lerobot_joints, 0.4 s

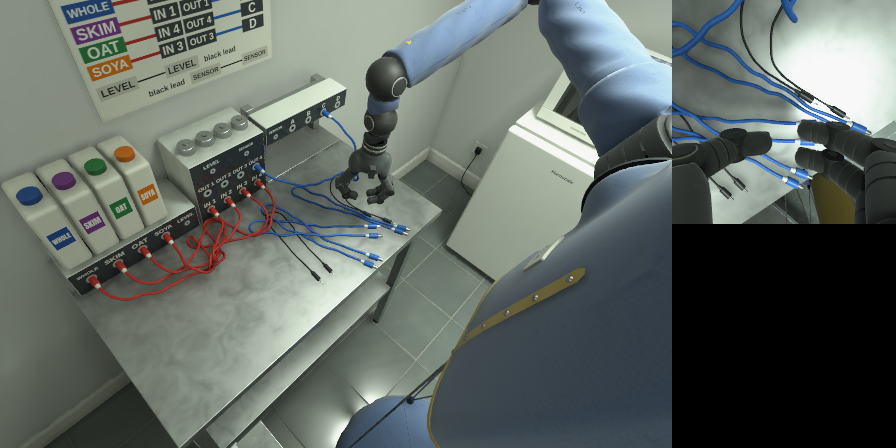R joints 105 54 -124 129 -66 -6 -56, 560 -299 109, 0 2 -100, -79 -61 -2, 24, tips 0 -24 159, 15 22 160, -15 23 160. Torso joints 797. Base. Camera 244 391 898, 31 -55 -77, -80 -59 10
{"j1.pos": 105.5, "j2.pos": 53.9, "j3.pos": -124.3, "j4.pos": 129.1, "j5.pos": -66.3, "j6.pos": -6.3, "j7.pos": -56.4, "grip.pos": 15, "thumb_x.pos": 0.0, "thumb_y.pos": -23.5, "thumb_z.pos": 158.7, "index_x.pos": 15.2, "index_y.pos": 22.5, "index_z.pos": 160.2, "middle_x.pos": -15.2, "middle_y.pos": 22.6, "middle_z.pos": 159.8, "t1.pos": 797.4, "forward.pos": 0.0, "left.pos": 0.0, "turn_left.pos": 0.0}

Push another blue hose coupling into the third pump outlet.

{"j1.pos": 103.0, "j2.pos": 58.7, "j3.pos": -128.0, "j4.pos": 134.2, "j5.pos": -65.3, "j6.pos": -13.3, "j7.pos": -94.1, "grip.pos": 15, "thumb_x.pos": 0.0, "thumb_y.pos": -23.8, "thumb_z.pos": 158.7, "index_x.pos": 15.2, "index_y.pos": 22.3, "index_z.pos": 160.3, "middle_x.pos": -15.2, "middle_y.pos": 23.1, "middle_z.pos": 160.0, "t1.pos": 798.8, "forward.pos": 0.0, "left.pos": 0.0, "turn_left.pos": 0.0}
